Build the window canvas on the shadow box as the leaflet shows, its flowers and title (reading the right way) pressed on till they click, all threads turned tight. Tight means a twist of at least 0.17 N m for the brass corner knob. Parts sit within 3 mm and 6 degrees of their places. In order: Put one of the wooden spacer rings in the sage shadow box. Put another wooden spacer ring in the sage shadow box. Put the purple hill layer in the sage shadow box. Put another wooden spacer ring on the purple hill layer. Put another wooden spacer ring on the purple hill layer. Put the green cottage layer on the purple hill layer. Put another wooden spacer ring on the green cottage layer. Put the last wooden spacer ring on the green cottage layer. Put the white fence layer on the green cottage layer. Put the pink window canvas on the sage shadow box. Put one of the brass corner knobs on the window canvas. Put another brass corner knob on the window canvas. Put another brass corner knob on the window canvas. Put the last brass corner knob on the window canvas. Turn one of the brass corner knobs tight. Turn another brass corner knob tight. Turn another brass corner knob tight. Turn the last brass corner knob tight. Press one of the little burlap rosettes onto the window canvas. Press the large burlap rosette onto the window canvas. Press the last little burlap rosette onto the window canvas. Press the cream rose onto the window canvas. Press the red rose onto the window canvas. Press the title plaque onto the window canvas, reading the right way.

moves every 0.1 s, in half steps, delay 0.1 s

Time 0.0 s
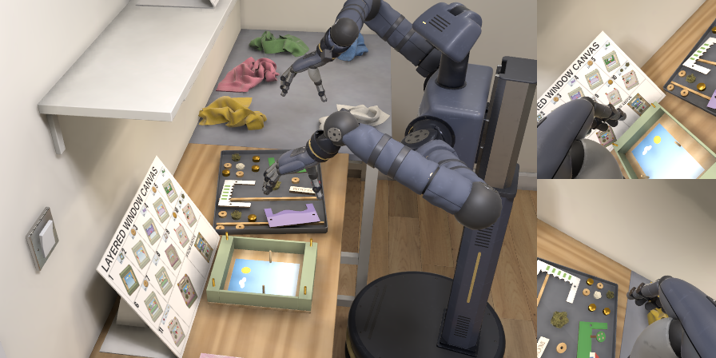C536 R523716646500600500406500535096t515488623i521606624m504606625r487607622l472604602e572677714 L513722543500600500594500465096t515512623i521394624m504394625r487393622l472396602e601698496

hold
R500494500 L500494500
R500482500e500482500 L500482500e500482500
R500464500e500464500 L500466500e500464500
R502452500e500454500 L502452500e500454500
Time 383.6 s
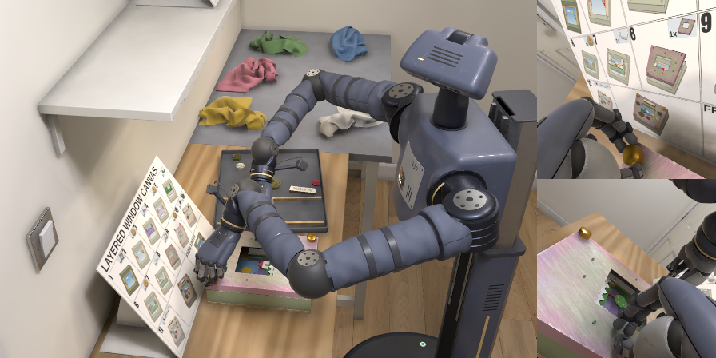C536 R493771560495596474487474404002t515539623i524556625m506556626r490540566l479539560e533718664 L464771523500600500570500571019t515471624i524436625m506437625r490459564l479461558e519718470

L496502500500568498500t501491498i499504499m500505498r500500497
Rt501481504 L496502500502588500500t501490498l501499498e526480422
Rt501482504 L496502500502596500500r500500497l500500498
L496502500500598500500t500489497l500500498
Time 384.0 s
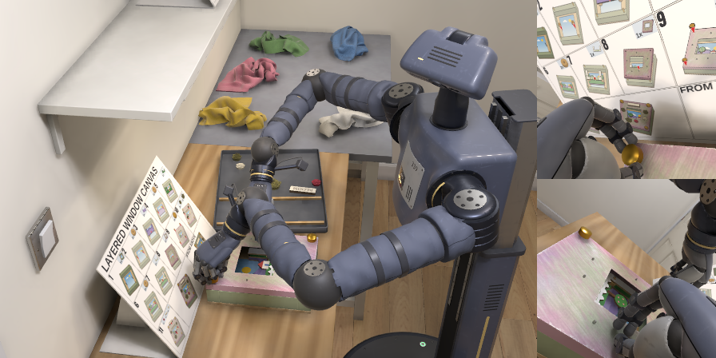C536 R493771560495596474487474404002t515539623i524556625m506556626r490540566l479539560e533718664 L464771523500600500594500535018t516471624i523437624m506438625r490459561l479460555e522716459

L496502502500596500500r500499497l500500498
Rt501483504 L498502502502590500500e525486454
L496502500502582500500
Rt502484504 L496502500502572500500t499490497r499499498l500499499
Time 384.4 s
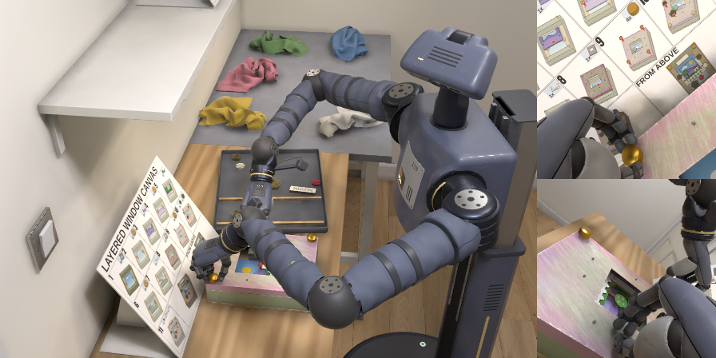C536 R493771560495597474486474404002t515539623i524556625m506556626r490540566l479539560e533718664 L464771523500600499594500467018t516470624i523436624m506438625r490459558l479460552e528713446

L496502502502566500500
Rt502485504 L496500502500562500500
L496502502500560500500t499491498i500503500m500504499r500499499l500499499
L498502502500562500500t499492498i500502500m501503499
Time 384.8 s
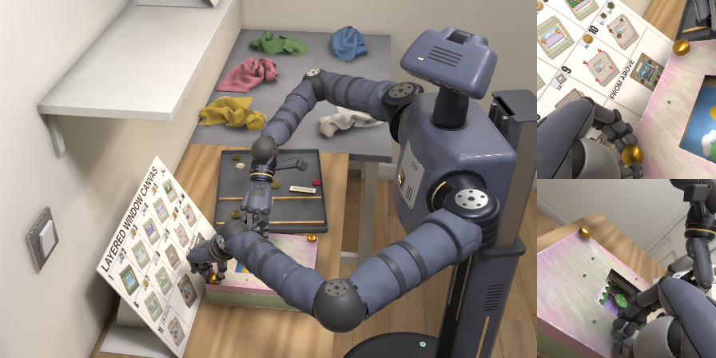C536 R493771560495597474486474404001t515540623i524556625m506556626r490540566l479539560e533718664 L464771523500600500567500426018t515470624i523437624m506438625r490458556l478459551e529713444

L498502502500566498500t499491498
L498502502500570498500t499489497i499503499m500504498
Rt502485504 L498502502500574500500
L498502502500574500500
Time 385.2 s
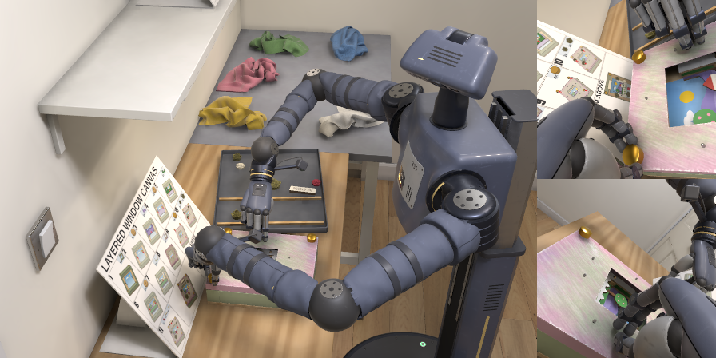C536 R493771560495597474486474404001t515540623i524556625m506556626r490540566l479539560e533718664 L464771523500600500526500403019t515471624i523437625m507438625r490457556l478458551e527717449

L498502502500570500500
L498502502500560500500e471494560
L500502502498548500500
L500500502498528500500
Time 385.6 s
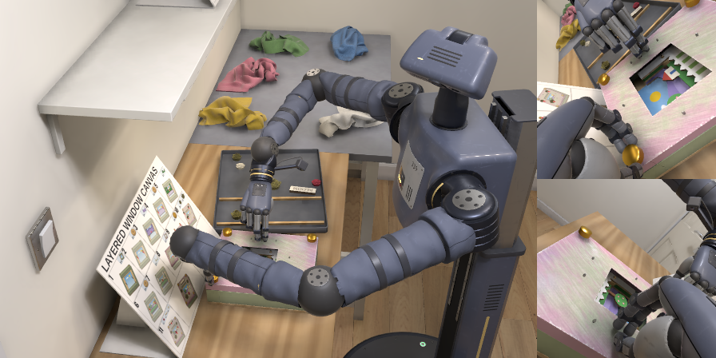C536 R493771560495597474486474404000t516541623i524556625m506556626r490540566l479539560e533718664 L464771524500600501477501403018t515471624i523437625m506438625r490457556l478458551e521719461

Rt501485504
L498502500
hold
Lt499492498m500502499
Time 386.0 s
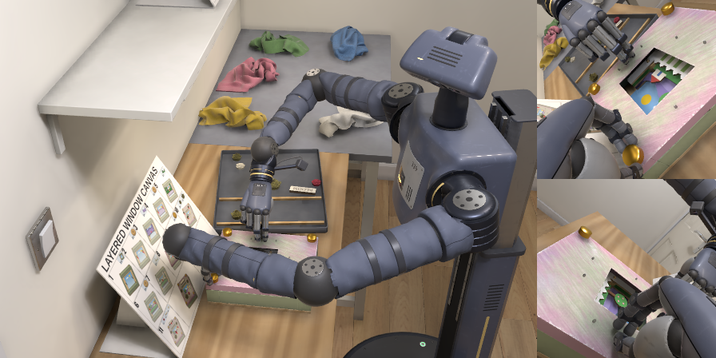C536 R493771560495597474486474404001t516541623i524556625m506556626r490540566l479539560e533718664 L464771524499600501465500406018t515471624i523437625m506438625r490457556l478458551e520718465

Lt500497500i500501500m500501500
Lt500501500i500499500m500499500
Rt500484504 L498500500500496498500t500502500i500498500m500498500
L498500500500490498500t500503500i500496500m500496500
Rt500483504 L498500500500474500500t500503500i500495500m500495500
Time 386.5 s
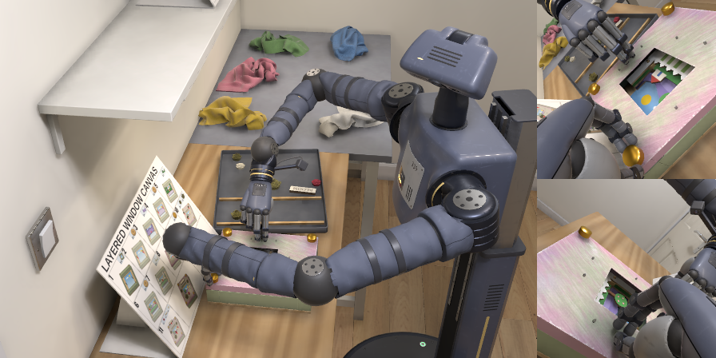C536 R493771560495597474486474404000t516541623i524556625m506556626r490540566l479539560e533718664 L464771524500600500466500406022t515473625i523436625m506437625r490457556l478458551e520718465

L496502498498458500500t500503500i500498500
Rt500482504 L496502498500442500500i500499500m500497500r500500501l500500501
Rt500482504 L498502498500434500500i500499500m500498500r500501504l500502504e529492438
Rt500481504 L498502498500430500500m500498500l501503504
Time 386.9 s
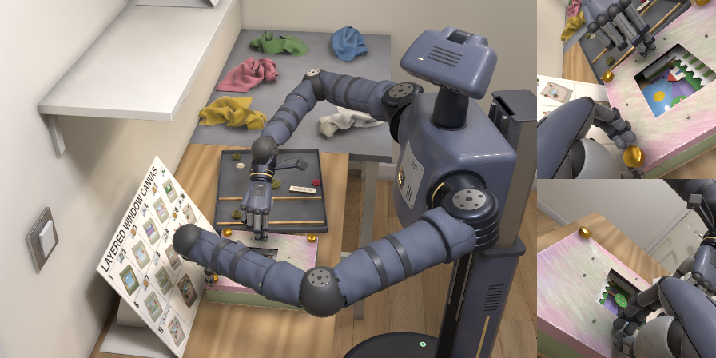C536 R493771560495596474486474404000t515541623i524556625m506556626r490540566l479539560e533718664 L464770524500600499494499400030t515477625i523432625m506432625r490457556l478458551e523719456

L496500500502428500500i501498500r500502506l500501504
Rt500481504 L498502500502430500500r500500504l500500502e517474463
Rt500480504 L498502500502436500500r500500504l500500502
L498502500500440500500r500500502
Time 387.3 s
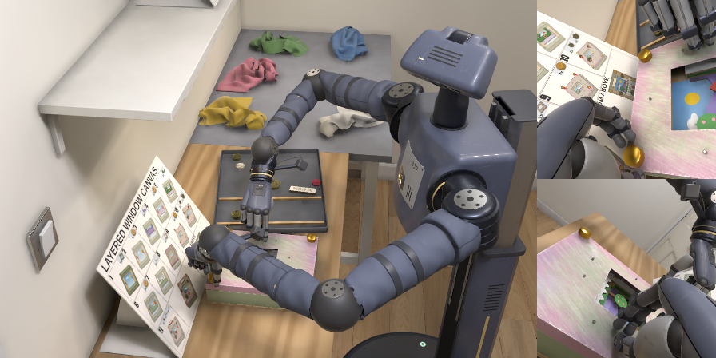C536 R493771560495596474486474404001t515540624i524556625m506556626r490540566l479539560e533718664 L464770523500600500544500410032t515477625i524430625m506430625r490459562l478460556e528714446

Rt499480503 L496502500500442498500r500500502l501500502
Rt499479503 L496502502500442498500r500500502
L496504502500438500500l500500502
L496502502500432500500r500501501
